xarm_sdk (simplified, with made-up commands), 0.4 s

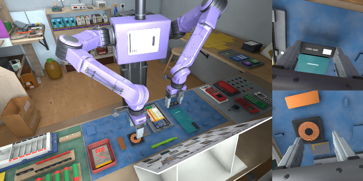R 545 -172 47, 0 0 -100, -99 -13 0, 63. L 421 86 31, 0 -1 -100, -13 99 -1, 71. Base. Camera 954 -294 618, -75 22 -62, 28 96 0
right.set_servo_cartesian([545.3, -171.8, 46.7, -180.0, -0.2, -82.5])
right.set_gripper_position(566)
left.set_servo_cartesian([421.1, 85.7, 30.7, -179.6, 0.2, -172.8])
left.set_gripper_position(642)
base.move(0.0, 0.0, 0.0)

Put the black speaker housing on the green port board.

right.set_servo_cartesian([545.1, -171.7, 46.7, -179.9, -0.2, -82.5])
left.set_servo_cartesian([409.0, 6.8, 52.6, -179.7, 0.2, -172.8])
left.set_gripper_position(594)
